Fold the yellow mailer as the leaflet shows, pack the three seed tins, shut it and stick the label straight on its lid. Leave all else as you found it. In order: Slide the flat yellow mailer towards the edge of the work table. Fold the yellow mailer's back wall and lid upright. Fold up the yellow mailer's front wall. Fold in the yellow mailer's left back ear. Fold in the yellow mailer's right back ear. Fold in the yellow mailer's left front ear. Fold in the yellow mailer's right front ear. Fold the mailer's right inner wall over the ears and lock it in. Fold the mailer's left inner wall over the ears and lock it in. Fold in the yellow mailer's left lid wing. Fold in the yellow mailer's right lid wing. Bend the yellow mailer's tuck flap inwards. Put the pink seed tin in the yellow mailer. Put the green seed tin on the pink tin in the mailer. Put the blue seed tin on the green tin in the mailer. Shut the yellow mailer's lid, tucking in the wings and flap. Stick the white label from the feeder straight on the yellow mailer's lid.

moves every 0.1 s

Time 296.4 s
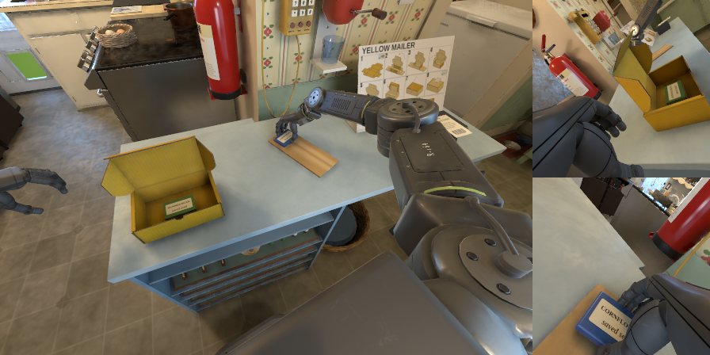C551 R521632408491599490427500568049t513508605i518570605m503571605r490571602l477570592e570564329 L383599317521597514440524424045t513490604i518432605m504432605r490431602l477430591e380574221 E472550

R501482495
R500462495501502500500
R499446491501504500500
R494447475501506500500
R488458455500507499500e522467492 Le504502519
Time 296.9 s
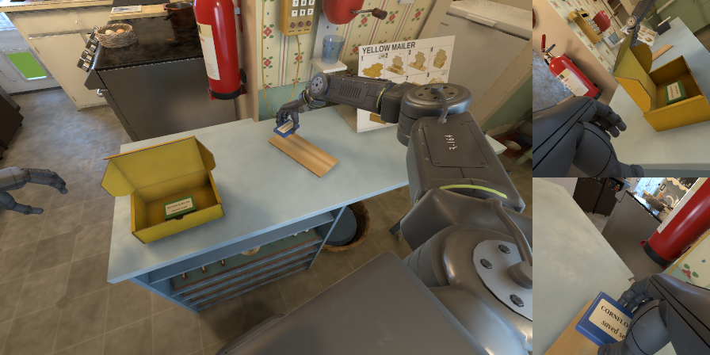C551 R520618405490599491429499571049t513508605i518570605m503571605r490571602l477570592e576556327 L383599317521597514440524424045t513490604i518432605m504432605r490431602l477430591e380574221 E472550

R482475438500507500500e524470489
R478487428499507500500e521475488
R477494424499506501500e517488490
R476496422499506501500
R476496422499506501500
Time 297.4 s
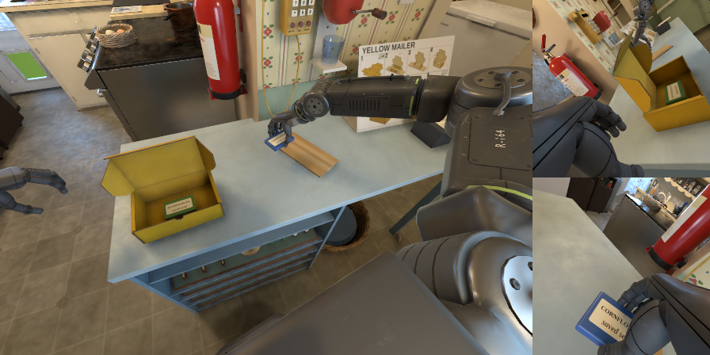C551 R511613380490599492436499577049t513508605i518570605m503571605r490571602l477570592e590546320 L383599317521597514440525424045t513490604i518432605m504432605r490431602l477430591e380574221 E472550

R476496422499507500500
R476497422499507500500
R475497423499507500500
R472497425500507501500
R468498427499506500500e469499520
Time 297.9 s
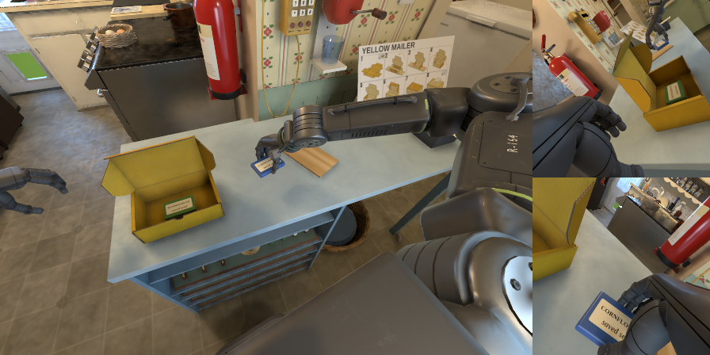C551 R501611352489599494444499583049t513508605i518570605m503571605r490571602l477570592e594547318 L383599317521597514440524424045t513490604i518432605m504432605r490431602l477430591e380574221 E472550

R458498436499506500500e453496529
R448499445499506500500e434493536
R438500455500507500500e418494538
R432501461500507501500e408492534
R429502465500506501500e403494526
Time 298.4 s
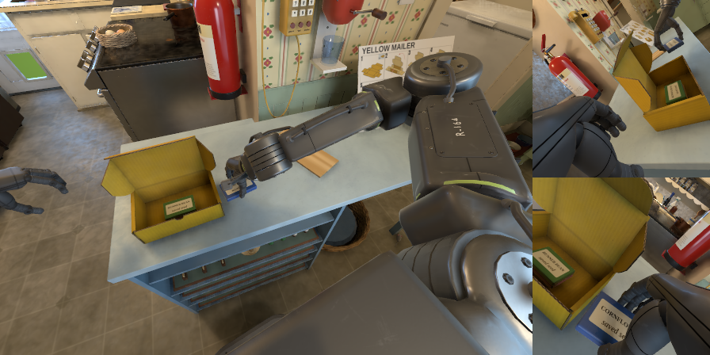C551 R480611333489599494452500588049t513508605i518570605m503571605r490571602l477570592e572545329 L383599317521597514440524424045t513490604i518432605m504432605r490431602l477430591e381574221 E472550

R428501469500506501500e402497516
R427502476500506501500e405501507
R425504484500507500500e408503499
R425505494500507501500e414506492
R428506502500506501500e424510488
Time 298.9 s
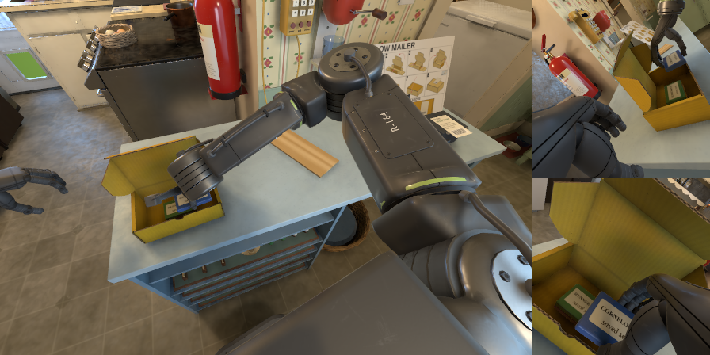C551 R451612327488599495460500591049t513508605i518570605m503571605r490571602l477570592e538543333 L383599317521597514440524424045t513490604i518432605m504432605r490431602l477430591e381574221 E472550

R448504505500504501500e446511489
R470503504e470508493
R489501502500501501500
hold
Rt499524496l500499500
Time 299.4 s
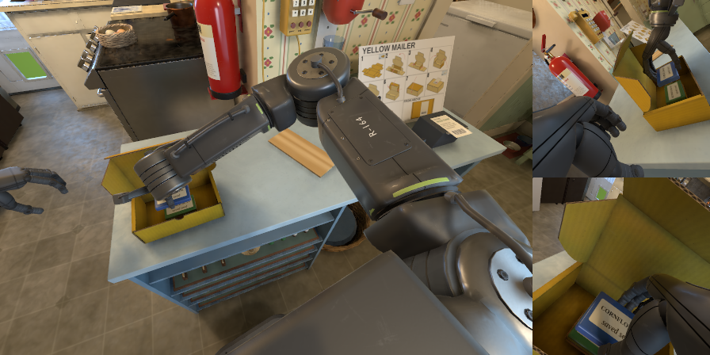C551 R441613329488599495462500593049t513508605i518570605m503571605r490571602l477570592e525544330 L383599317521597514440525424045t513490604i518432605m504432605r490431602l477430591e381574221 E472550

hold
R501503500
R500518503
R498534507
R498538506
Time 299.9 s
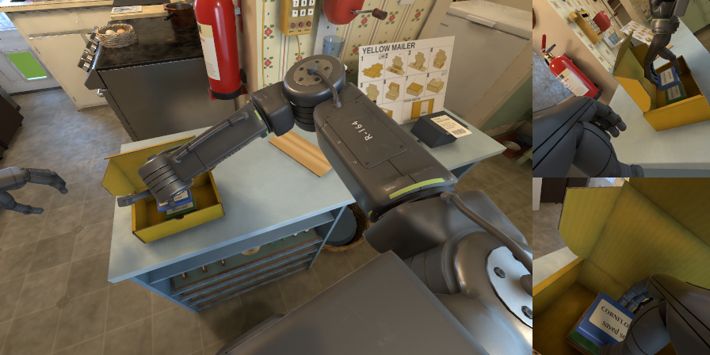C551 R440618330488599495462500593049t512508605i518570605m503571605r489571602l477570592e524547330 L383599317521597514440525424045t513490604i518432605m504432605r490431602l477430591e381574221 E472550

R500534504
R502525501
R502518499
R502512499 L502500498
R502508499t501518497i500489499m500496499r500497500l499499500e495508498
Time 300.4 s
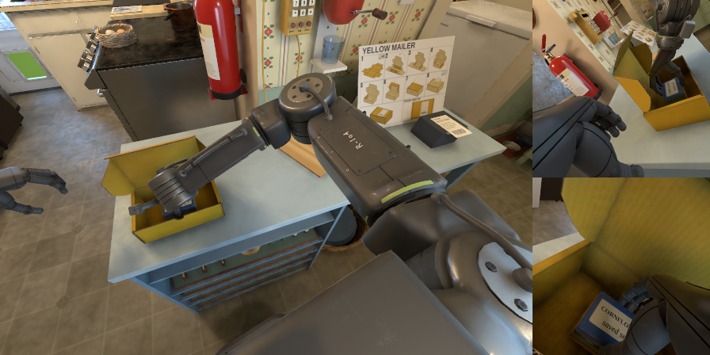C551 R440627331487599495462500593049t512508605i518570605m503571605r489571602l477570592e523554330 L383599317521597514440525424045t513490604i518432605m504432605r490431602l477430591e381574221 E472550

Rt500506500i500496500m500499500r500499500l500499500e494503498
Rt500499500i500501500m500501500r500501500l500501500
Rt500499500i500502500m500502500r500502500
Rt500499500i500502500m500502500r500502500l501500500
Rt500498500i500502500m500503500r500503500l501501500
